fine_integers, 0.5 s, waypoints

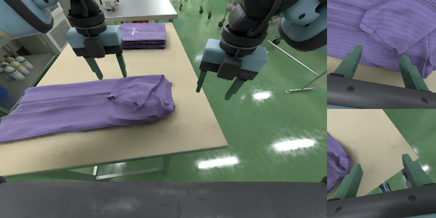R 446 -141 940, 0 -1 -100, -37 -93 1, 70. L 519 164 943, -1 1 -100, 16 -99 -1, 65. Base. Head 0 55. Camera 224 0 1170, 57 0 -82, 0 -100 0
44567,-14145,94039,30793,-5907,9,7007,51944,16391,94341,-31234,-2451,119,6510,0,0,0,0,9607

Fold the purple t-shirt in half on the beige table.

45334,-3341,90437,31348,1857,21,7007,65189,2364,89589,-31321,-2180,98,6510,13,26,1,0,9601
